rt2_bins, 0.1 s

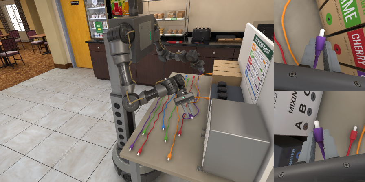R 500 -284 141, 50 -39 -78, -84 -46 -31, 17. L 505 418 142, 45 41 -79, 85 -47 24, 17. Base. Camera 561 -1073 715, -39 79 -47, 91 41 -7

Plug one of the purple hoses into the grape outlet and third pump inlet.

0 129 143 134 124 123 141 255 128 121 135 132 124 115 255 128 128 128
